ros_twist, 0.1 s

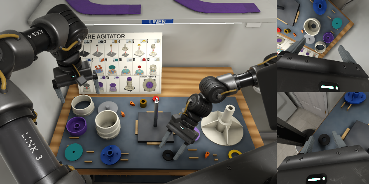R 378 -11 49, -31 68 -67, 91 41 0, 61. L 581 251 265, 0 0 -100, 0 100 0, 110. Base. Camera 27 221 814, 65 -22 -73, -34 -94 -2

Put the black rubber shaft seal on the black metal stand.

right_twist: {linear: {x: 0.002, y: 0.000, z: -0.061}, angular: {x: -0.01, y: -0.08, z: 0.08}}
right_gripper: {position: 0.061}
left_twist: {linear: {x: 0.000, y: 0.000, z: 0.000}, angular: {x: 0.00, y: 0.00, z: 0.00}}
left_gripper: {position: 0.110}
cmd_vel: {linear: {x: 0.000, y: 0.000}, angular: {z: 0.00}}
